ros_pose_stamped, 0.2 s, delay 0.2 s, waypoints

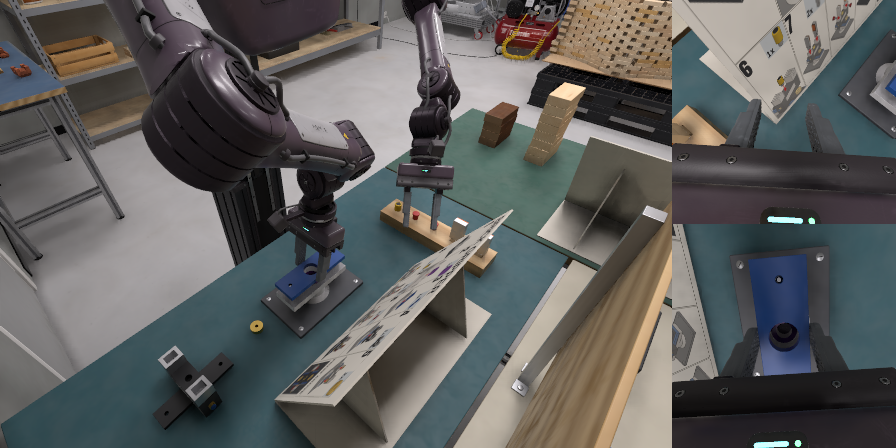R 237 -136 888, -2 -20 -98, -99 11 0, 51. L 370 67 935, 32 -56 -77, -87 -50 1, 46. Base. Camera 578 -476 1455, -46 57 -68, 79 61 -2
right_pose: {position: {x: 0.2369, y: -0.1356, z: 0.8879}, orientation: {x: 0.665, y: -0.740, z: 0.068, w: 0.077}}
right_gripper: {position: 0.0514}
left_pose: {position: {x: 0.3701, y: 0.0668, z: 0.9351}, orientation: {x: 0.815, y: -0.469, z: 0.294, w: 0.173}}
left_gripper: {position: 0.0458}
base: {forward: 0.0000, left: 0.0000, turn_left: 0.000}

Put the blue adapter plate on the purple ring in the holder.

right_pose: {position: {x: 0.2369, y: -0.1356, z: 0.8694}, orientation: {x: 0.665, y: -0.740, z: 0.068, w: 0.077}}
right_gripper: {position: 0.0417}
left_pose: {position: {x: 0.3702, y: 0.0669, z: 0.9350}, orientation: {x: 0.815, y: -0.469, z: 0.294, w: 0.173}}
base: {forward: -0.0004, left: 0.0000, turn_left: 0.000}
